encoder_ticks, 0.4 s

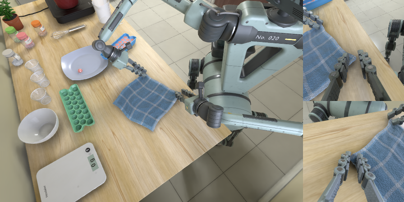R joints 75 128 -100 102 132 -97 48, 130 -492 773, -9 72 -69, 99 14 1, 15. L joints 83 -7 -101 87 -43 54 -77, 230 -286 772, -70 -42 -57, -50 86 -2, 24. Torso joints 264. Camera 645 -344 1378, -50 -10 -86, -16 99 -2
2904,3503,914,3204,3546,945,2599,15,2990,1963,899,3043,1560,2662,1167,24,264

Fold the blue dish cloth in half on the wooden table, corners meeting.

2901,3490,913,3205,3543,955,2612,6,2988,1945,895,3017,1560,2674,1171,6,263
